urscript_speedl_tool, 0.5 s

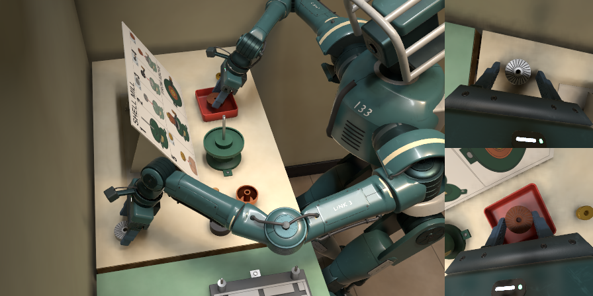R -13 1033 1165, -44 90 -1, -1 1 100, 54. L -232 1045 703, -46 89 -6, -15 -1 99, 76. Base. Camera 1894, 0 73 68, 100 0 0

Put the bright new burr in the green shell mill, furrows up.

speedl(in_tool([-0.014, 0.000, 0.032, 0.00, 0.00, 0.00]), a=5) # right
rq_move(160) # right
speedl(in_tool([-0.009, -0.001, 0.022, 0.00, 0.00, 0.00]), a=5) # left
rq_move(79) # left
set_base([0.000, 0.000, 0.000])
